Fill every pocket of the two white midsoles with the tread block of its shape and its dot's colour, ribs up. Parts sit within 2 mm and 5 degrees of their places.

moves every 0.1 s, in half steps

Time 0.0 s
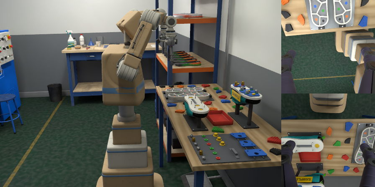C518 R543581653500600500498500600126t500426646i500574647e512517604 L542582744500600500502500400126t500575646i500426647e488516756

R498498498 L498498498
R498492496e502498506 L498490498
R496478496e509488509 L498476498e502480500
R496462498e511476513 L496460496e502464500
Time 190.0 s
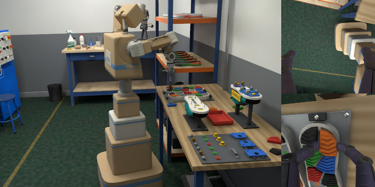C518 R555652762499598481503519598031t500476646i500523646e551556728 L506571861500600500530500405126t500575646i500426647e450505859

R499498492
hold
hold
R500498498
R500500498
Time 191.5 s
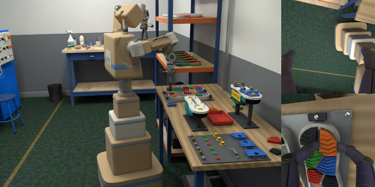C518 R555653762499598481504519598035t500474646i500525647e551557728 L506571861500600500530500405126t500575646i500426647e450505859

Rt500498499
hold
Ri500501500
Rt500499500i500501500
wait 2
R498494496506500500500
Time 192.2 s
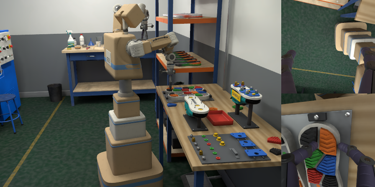C518 R555653762499598481504519598039t500472646i500527647e551557728 L506571861500600500530500405126t500575646i500426647e450505859

R498488494516500499500
R499486492524500498500
R499486492526500498500
R498490494520500498500
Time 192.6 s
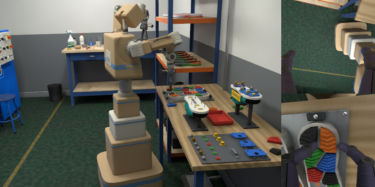C518 R555651761500600496504504600039t500472646i500527647e557555717 L506571861500600500530500405126t500575646i500426647e450505859

R498494498
hold
hold
hold
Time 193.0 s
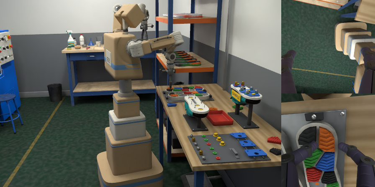C518 R555651762501600500504500600039t500472646i500527647e559554714 L506571861500600500530500405126t500575646i500426647e450505859

R498496494500516500500t500511501i500488500
R498494494500530500500e500502500
R496496496500536502500t500511500i500489500
R496498496500538502500t500508497i500487496
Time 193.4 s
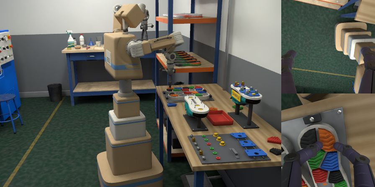C518 R555650761500600500519500598020t500481646i500518647e559555714 L506571861500600500530500405126t500575646i500426647e450505859

R498498496500536500500t500503500i500497500
R498500496502534500500t500508497i500489496
R498500496502522500500t500498501i500503501
R498502496t500498501i500504501
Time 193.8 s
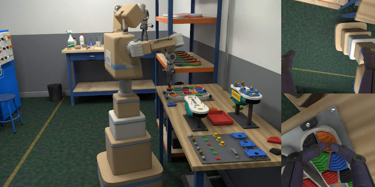C518 R555651761500600501544500590003t500489644i500508644e560557712 L506571861500600500530500405126t500575646i500426647e450505859

R498508498t500496502
R498512498
R502510496i500501501
R502510496
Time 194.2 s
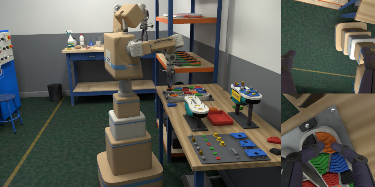C518 R555652761500600501544499590011t500486646i500513646e560558713 L506571861500600500530500405126t500575646i500426647e450505859

R498512498i500502501
R494514500e493506513
R496518498i500502501
R498522498t500498502
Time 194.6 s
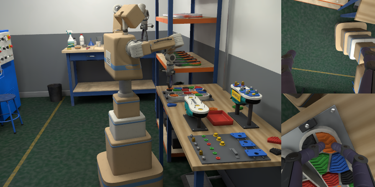C518 R555653761500600500545500590011t500486645i500514646e559558713 L506571861500600500530500405126t500575646i500426647e451505858

Rt500500501i500498500
Rt500504499i500492498
Rt500508497i500486495
Rt500510497i500485494
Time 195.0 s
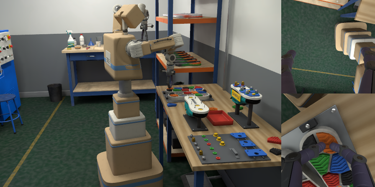C518 R554653761500600500545500590007t500487644i500510645e559558714 L506571861500600500530500405126t500575646i500426647e451505858

R500516502t500507498i500491496
R502502504t500497501i500505501
R502486502t500480504i500525505
R503468488t500469504i500537505
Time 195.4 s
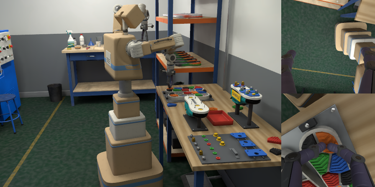C518 R555652761499600500544500590009t500484644i500510644e559557713 L506571861500600500530500405126t500575646i500426647e451505858

R502450470t500473502i500533503
R508436447
R515424431
R518420424e498440424
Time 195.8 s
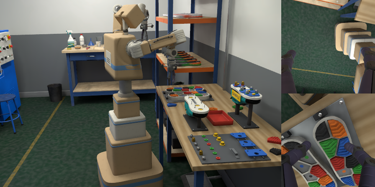C518 R557639751500600501544499590068t500457646i500541647e561549701 L506571861500600500530500405126t500575646i500426647e450505858

R518420422498500500500e486426425
R516422425e480432425
R515426429e478446427
R513440439e474452444
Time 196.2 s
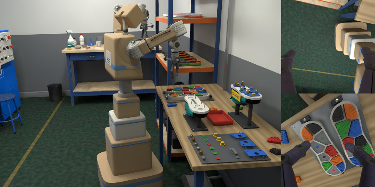C518 R561623735501600501544499590069t500457646i500542647e558535684 L506571861500600500530500405126t500575646i500426647e450505858

R512450451e473460458
R507460463e480474469
R504474474
R503486486
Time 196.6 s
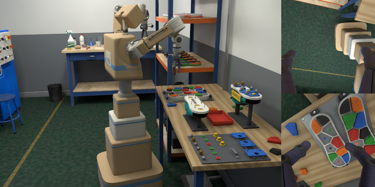C518 R563615727500600501544499590069t500457646i500542647e553528675 L506571861500600500530500405126t500575646i500426647e450505858

hold
R498498498
hold
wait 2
R498498500
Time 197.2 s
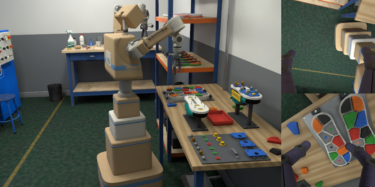C518 R564614726500600500544500590069t500457646i500542647e553528675 L506571861500600500530500405126t500575646i500426647e450505858

hold
hold
hold
B500498500
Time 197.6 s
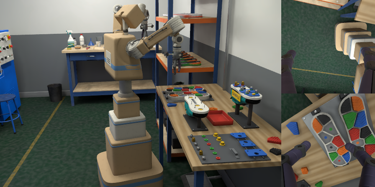C518 R564614727500600500544500590069t500457646i500542647e553528675 L506571861500600500530500405126t500575646i500426647e450505858

B499493501
B498487503
R498500494 B498479505
B497471507
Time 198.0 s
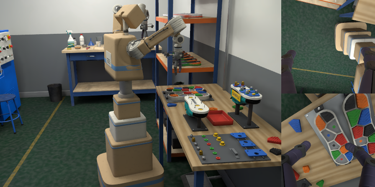C518 R565614723500600500544500590069t500457646i500542647e555528670 L506571856500600500531500405126t500575646i500426647e451505852

B496465508
B495460509
B495453510
B495447512
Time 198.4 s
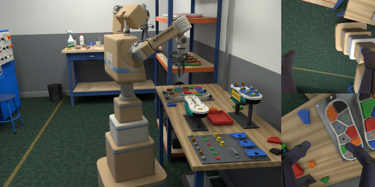C518 R569614706500600500541500591069t500457646i500542647e560528656 L507571838500600500534500406126t500575646i500426647e451505835

B494442513
B493439514
B493436515
B493434515
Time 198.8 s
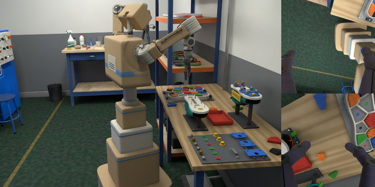C518 R577614683500600500537500593069t500457646i500542647e570528634 L508571812500600500538500407126t500575646i500426647e453505808

B493432515
B493430516
B493431516
B493429516
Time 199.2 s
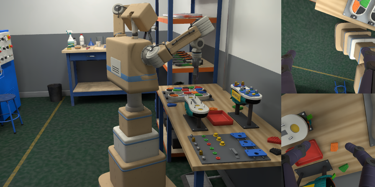C518 R587614658500600500532500595069t500457646i500542647e582528609 L512571784500600500542500409126t500575646i500426647e457505777

B493432515
B493433515
B493436515
B493440514
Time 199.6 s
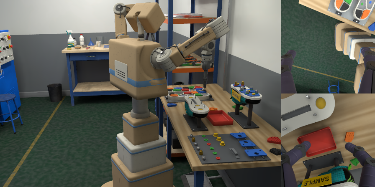C518 R597614636500600500528500596069t500457646i500542647e594528586 L516571758500600500546500411126t500575646i500426647e462505748

B494444513
B495449512
B495454510
B495460509
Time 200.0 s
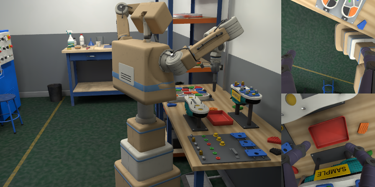C518 R604615620500600500525500597069t500457646i500542647e605528568 L520571740500600500549500413126t500575646i500426647e466505726

B496467508
B497474506
B498480504
B499487503
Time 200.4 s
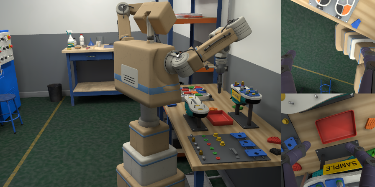C518 R609614611500600500523500597069t500457646i500542647e610528559 L523571728500600500551500414126t500575646i500426647e469506714

B500495501
hold
hold
hold
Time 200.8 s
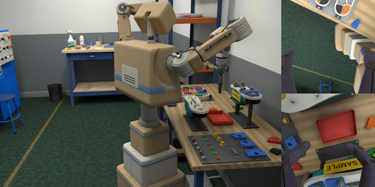C518 R610614611500600500523500597069t500457646i500542647e611528558 L523571728500600500551500414126t500575646i500426647e470505712

hold
hold
R499486490t500502500i500497500
R502478480t500507499i500490499
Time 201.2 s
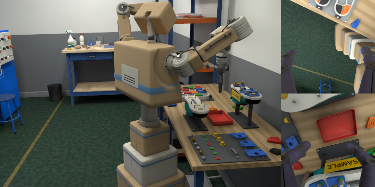C518 R610613610500600500523500597068t500457646i500542647e611528557 L523571728500600500551500414126t500575646i500426647e469505712

R506494453t500503500i500495500
R512518423t500499500i500502500
R516534400500502500500
R520542388500504500500
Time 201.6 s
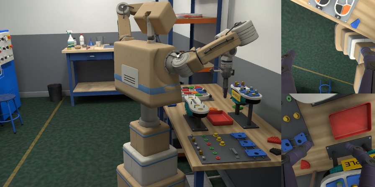C518 R613617592500600501524499597064t500459646i500540647e612531543 L523571728500600500551500414126t500575646i500426647e469506713

R525546386500504500500e494546400
R534548389498504500500e489550405
R548548398498504500500e486552421
R563552407498504498500e487552437
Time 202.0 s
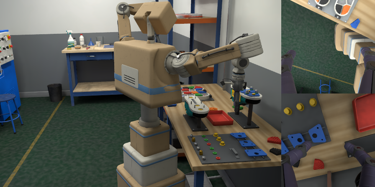C518 R622629569499600501527499596066t500458646i500541647e610543521 L523571728500600500551500414126t500575646i500426647e470506713

R580552420498504498500e493544460
R591550433498504498500e503534488
R601546450498504498500e515520513
R609546458498504496500e527522534
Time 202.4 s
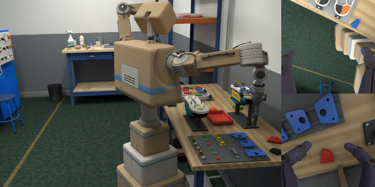C518 R640639557498600501529500596066t500458646i500541647e610551517 L523571728500600500551500414126t500575646i500426647e470505713

R608546466e534534546
R600550470500502496500e536542555
R579552480500502496500e532546550
R557552488e527546544
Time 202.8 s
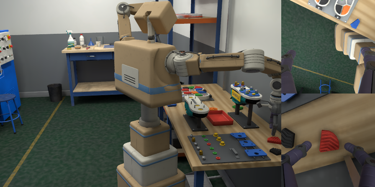C518 R660651550499600500531500595066t500458646i500541647e617559527 L523571728500600500551500414126t500575646i500426647e469505713

R530544496e513538535
R512536501e508532519
R502518504e501522508
Re504510504
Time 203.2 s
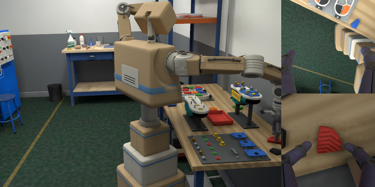C518 R665659549500600500531500595066t500458646i500541647e619566531 L523571728500600500551500414126t500575646i500426647e469505713

hold
hold
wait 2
R496494502
hold
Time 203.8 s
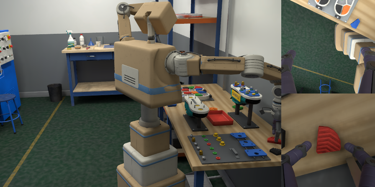C518 R665659550500600500531500595066t500458646i500541647e619566531 L523571728500600500551500414126t500575646i500426647e469506712

hold
hold
R496506502t500505500i500495500
R494516504
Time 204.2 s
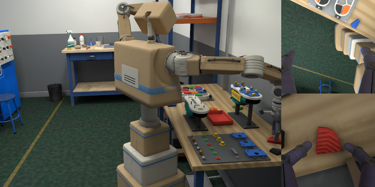C518 R664660550500600500531500595061t500461646i500539647e619566531 L523571728500600500551500414126t500575646i500426647e469506712

R496518504t500505500i500495500
R496514502t500505500i500495500
Rt500505500i500495500
Rt500505500i500495500
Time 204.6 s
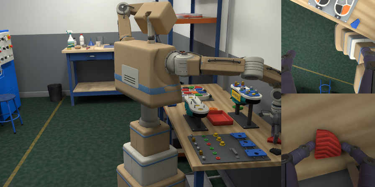C518 R664663550500600500531500595050t500467646i500533647e619568532 L523571728500600500551500414126t500575646i500426647e469506712

R498496500t500502500i500499500
Rt500503499i500495499
Rt500506499i500489498
Rt500509498i500485497
R496494500i500487497
R494476500t500510498i500486497
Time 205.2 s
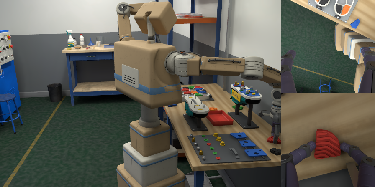C518 R664663550500600500531500595047t500468646i500531646e619568531 L523571728500600500551500414126t500575646i500426647e469506712

R486458505
R457452515
R426456526
R402462534e476480452
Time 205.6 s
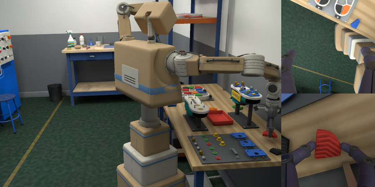C518 R656654554501600500531500595047t500468646i500531646e616563524 L523571728500600500551500414126t500575646i500426647e469506712

R393468540e479484463
R392474550e491490487
R398480560e502482506
R410482577e519478539
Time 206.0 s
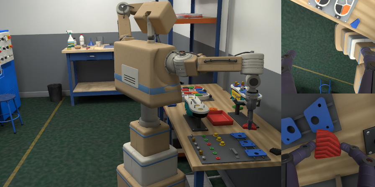C518 R634649564502600500531499595047t500468646i500531646e613560519 L523571728500600500551500414126t500575646i500426647e470505712

R421486590e529482566
R442488607e537482589
R462494611e534486606
R477494614e523474619
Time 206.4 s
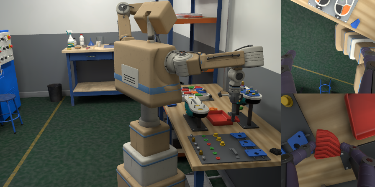C518 R621647586501600500531500595047t500468646i500531646e620556537 L523571728500600500551500414126t500575646i500426647e470505713

R486496607e513480611
R493496595e505492596
R494498575
R496498554
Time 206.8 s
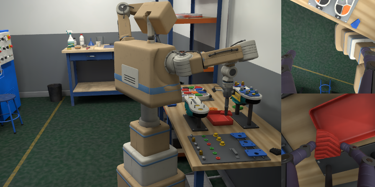C518 R619647607500600500531500595047t500468646i500531646e621553559 L523571728500600500551500414126t500575646i500426647e469505713

R497498536
R497496518
hold
R500498498502500500500
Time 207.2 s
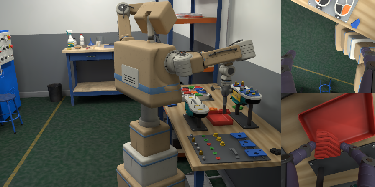C518 R619647612500600500531500595047t500468646i500531646e621554564 L523571728500600500551500414126t500575646i500426647e469505713

hold
B500501500
B504507503
B510519508
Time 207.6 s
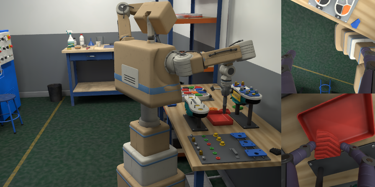C518 R619647613500600501530499595047t500468646i500531646e621554565 L522571728500600500551500414126t500575646i500426647e469505714

B517533514
R497496508 B521543518
B525550522
B525551522
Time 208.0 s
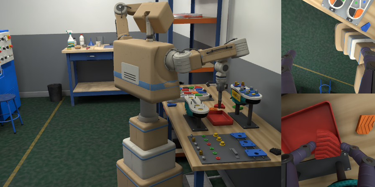C518 R617647639500600500525500597047t500468646i500531646e622554590 L515571750500600500556500417126t500575646i500426647e462506731

B524547520
B520541517
B514529513
B508516507
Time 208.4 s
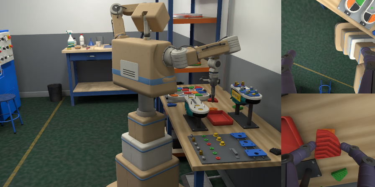C518 R614647664500600500521500598047t500468646i500531646e621554614 L506571770500600500560500420126t500575646i500426647e454505747

B505508504
B509513506
B516525511
B523536516
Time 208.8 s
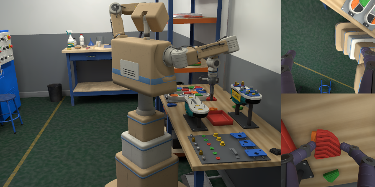C518 R614647672500600501518499598047t500468646i500531646e621554626 L503570775500600501561501421126t500575646i500426647e452505755

B528544520
B530547521
B529546521
B525541518
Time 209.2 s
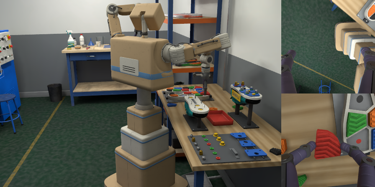C518 R609647705500600500512500599047t500468646i500531646e621554657 L493571801500600500566500425126t500575646i500426647e443505775

B520531514
B513520509
hold
hold
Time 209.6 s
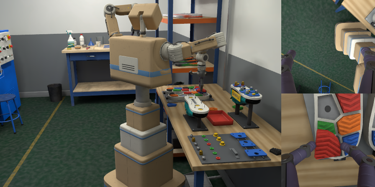C518 R607647719500600500509500600047t500468646i500531646e620554670 L487571812500600500569500427126t500575646i500426647e438505784

hold
hold
hold
R500484502500488500500 L498498502
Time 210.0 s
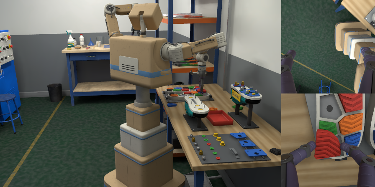C518 R607647718500600501509499600047t500468646i500531646e619554671 L488571810500600500568500427126t500575646i500426647e439505784

R502472498500470500500
R506480498498442500500 L500496494
R508496501496418498500
R510502503496404498500e489486519
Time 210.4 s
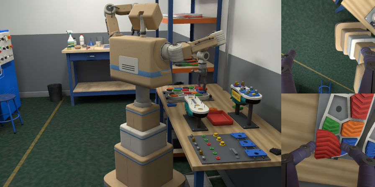C518 R608643718500600499469501595047t500468646i500531646e618551672 L488571810500600500568500427126t500575646i500426647e439505784

R508502501496402498500e489484517
R506502502498404496500e491488515
R506504502498402496500
R506502502498404496500
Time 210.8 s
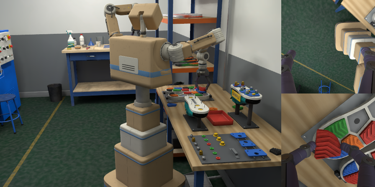C518 R610645719503600498418504557047t500468646i500531646e616548674 L488571810500600500568500427126t500575646i500426647e439505784

R506502500500404494500
R506504500502404494500e494486502
R506504500502402496500
R506502500502402496500e507506487
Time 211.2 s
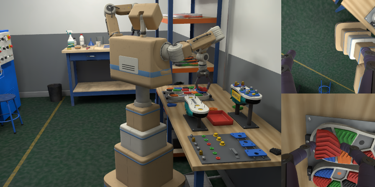C518 R612646720507600502403508478047t500468646i500531646e616545674 L488571810500600500568500427126t500575646i500426647e439505784

R506502500502404496500
R506504500502406496500e512516479
R506504500504404496500
R506504500504404498500
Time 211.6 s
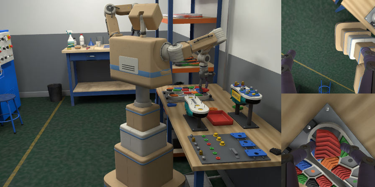C518 R613647720507599508434510425047t500468646i500531646e618548670 L488571810500600500568500427126t500575646i500426647e439506784

R508504499504406498500e512516477
R508504499504404500500
R508508499504408500500
R506514502504430500500e508526493
